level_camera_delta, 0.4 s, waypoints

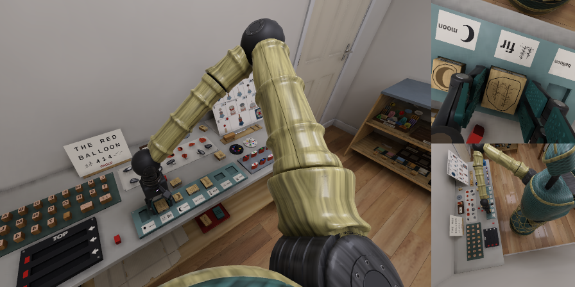R -217 652 406, 0 100 0, -83 0 -55, 53. Base. Head -40 40. Camera 682, 0 64 76, 100 0 0

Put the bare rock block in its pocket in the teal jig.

R501487502500500500499 B500500500
